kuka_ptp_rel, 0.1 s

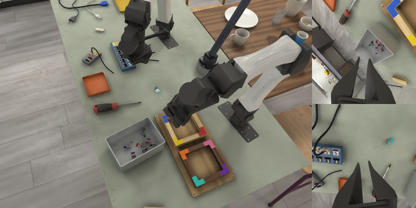R joints 38 19 81 79 90 26, 301 -87 926, 1 1 -100, -21 98 1, 20. L joints 4 -13 110 44 72 34, 379 202 987, 56 -35 -75, -23 80 -55, 19. Camera 666 521 1663, -33 -45 -83, -86 51 7

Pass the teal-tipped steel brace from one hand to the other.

R: PTP_REL {A1 2.26, A2 1.38, A3 -0.14, A4 -0.76, A5 0.05, A6 1.87}
L: PTP_REL {A1 -2.00, A2 -0.65, A3 0.30, A4 -1.75, A5 -1.44, A6 -1.80}
